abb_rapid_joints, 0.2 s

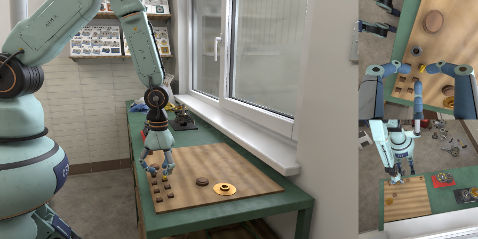R joints 10 34 124 6 14 -7, 371 -70 44, 0 0 -100, 99 -15 0, 36, tips 0 -26 133, 23 13 132, -23 13 132. Torso joints 280. Base. Camera 257 -753 403, 25 93 -26, 97 -26 -2
MoveAbsJ [10.0,34.2,123.8,5.8,14.3,-6.6], vmax, fine, tool0;
g_MoveTo 36.2;
Set_thumb [0.0,-25.6,132.9];
Set_index [23.0,12.7,132.1];
Set_middle [-22.9,13.1,132.2];
Set_torso [280.1];
Set_base [0.0,0.0,0.0];

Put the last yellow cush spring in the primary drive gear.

MoveAbsJ [9.9,37.1,123.0,6.6,12.3,-7.8], vmax, fine, tool0;
Set_thumb [0.0,-25.0,132.1];
Set_index [22.9,12.6,132.2];
Set_middle [-22.9,12.9,132.2];
Set_base [-0.1,0.2,0.0];
